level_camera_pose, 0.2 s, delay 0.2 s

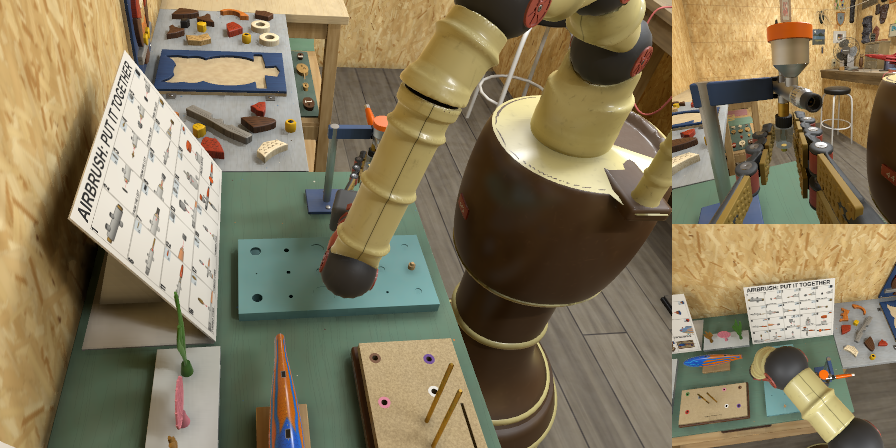R 122 591 804, 17 1 99, 99 1 -17, 20. Base. Camera 713, 7 68 73, 100 -10 0
R531648451517501599599501483020 B500500500

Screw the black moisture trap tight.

R532646451487500599599501513017
